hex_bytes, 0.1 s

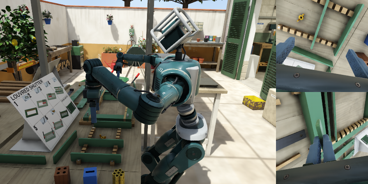R -152 443 1538, -4 76 -65, 7 -64 -76, 7. L -175 383 774, 0 100 0, 10 0 -100, 110. Base. Camera 569, 1 34 94, 100 -3 0

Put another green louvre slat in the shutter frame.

800800800800800800FFF8008008008008008000007C18D07DD
